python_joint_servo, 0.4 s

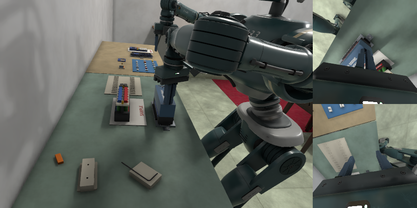R joints 72 92 -53 127 -78 105 -52, 300 -380 181, -1 0 -100, -100 1 1, 64. L joints 101 22 -99 118 -83 81 32, 334 29 100, -1 0 -100, 89 45 0, 5. Torso joints 324. Base. Camera 488 665 417, -16 -87 -46, -99 12 11
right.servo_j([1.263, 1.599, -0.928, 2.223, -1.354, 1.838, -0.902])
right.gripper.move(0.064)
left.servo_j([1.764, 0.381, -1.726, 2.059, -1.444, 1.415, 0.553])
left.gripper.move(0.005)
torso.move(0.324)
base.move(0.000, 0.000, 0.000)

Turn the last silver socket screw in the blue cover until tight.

right.servo_j([1.266, 1.598, -0.925, 2.222, -1.351, 1.843, -0.902])
left.servo_j([1.741, 0.382, -1.695, 2.059, -1.457, 1.449, -0.412])
left.gripper.move(0.000)
torso.move(0.323)
